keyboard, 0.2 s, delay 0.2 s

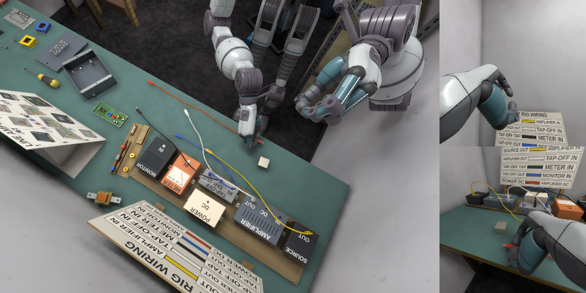R 176 829 312, 43 86 -29, -49 -5 -87, 0, tips 24 44 133, 27 70 136, 9 55 80. L 154 340 179, -71 52 -47, 3 70 72, 5, tips 24 -40 133, 27 -77 135, 8 -54 93. Base. Camera 1650, 2 94 33, 100 -3 0

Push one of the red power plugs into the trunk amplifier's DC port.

R> d2 r23 s14 q4 j6 middle 0 1 -1
